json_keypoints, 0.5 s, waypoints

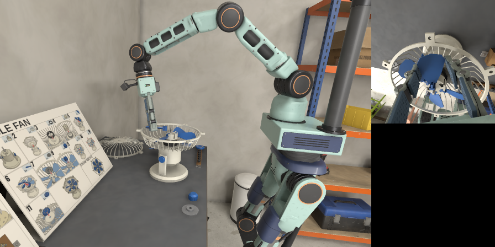R 564 96 201, -24 17 -96, 34 -91 -24, 50. Base. Camera 369 941 449, 7 -96 -26, -99 -10 7
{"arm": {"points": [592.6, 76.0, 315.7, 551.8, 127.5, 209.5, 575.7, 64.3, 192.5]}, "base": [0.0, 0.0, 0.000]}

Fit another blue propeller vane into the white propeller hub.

{"arm": {"points": [591.7, 74.2, 308.1, 552.5, 121.3, 200.6, 573.1, 66.9, 186.0]}, "base": [-0.1, 0.1, 0.000]}
